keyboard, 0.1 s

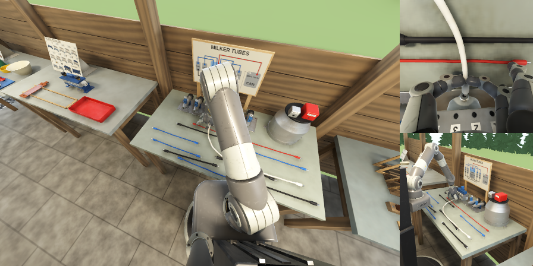R 81 836 645, 1 97 24, -92 -8 39, 1, tips 0 -15 158, 30 97 175, 0 9 161, -30 94 177. Base. Head 2 56. Camera 863, 0 83 56, 100 0 0

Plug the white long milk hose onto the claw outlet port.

> d1 f1 w3 e1 x1
